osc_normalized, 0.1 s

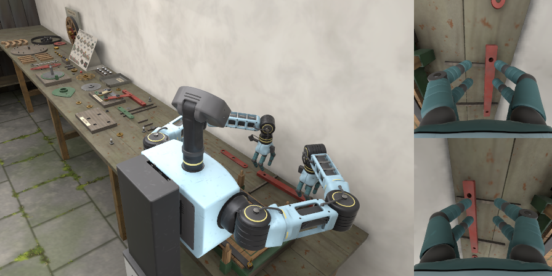R 569 -125 928, 14 1 -99, -99 -8 -14, 37, tips 18 -27 131, 19 26 131, -19 26 131, -19 -26 131. L 574 124 929, 7 1 -100, 99 7 7, 37, tips 19 26 131, 19 -26 131, -19 -26 131, -19 26 131. Base. Camera -407 -583 1797, 56 64 -53, 76 -65 3

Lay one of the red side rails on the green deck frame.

[0.000, 0.000, 0.000, 0.000, 0.000, 0.000, 0.34, 0.000, 0.000, 0.000, 0.000, 0.000, 0.000, 0.000, 0.000, 0.000, 0.000, 0.000, 0.000, 0.000, 0.000, 0.000, 0.000, 0.000, 0.000, 0.35, 0.000, 0.000, 0.000, 0.000, 0.000, 0.000, 0.000, 0.000, 0.000, 0.000, 0.000, 0.000, 0.000, 0.000, 0.000]
